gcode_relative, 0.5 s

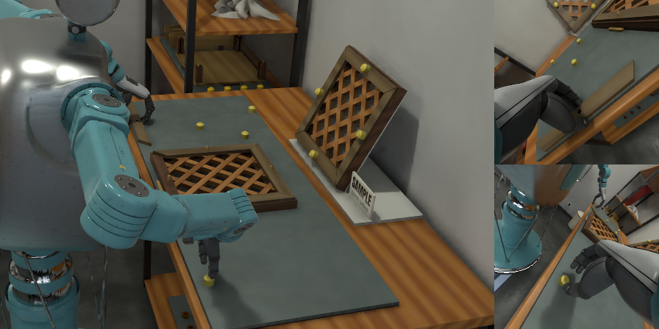R 293 -334 59, 0 0 -100, 17 99 0, 32, tips 16 23 124, 24 70 125, 6 70 125. L 349 423 27, 0 0 -100, -100 9 0, 26, tips 15 -26 124, 21 -67 126, 4 -68 125. Base. Camera -177 -1454 965, 38 79 -48, 92 -39 8

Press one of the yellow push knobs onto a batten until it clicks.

T1 G91 G1 X0.0 Y0.0 Z0.0 A0.0 B0.0 C0.0 S32.0
T2 G91 G1 X5.0 Y-12.6 Z49.1 A0.0 B0.0 C-6.2 S11.7
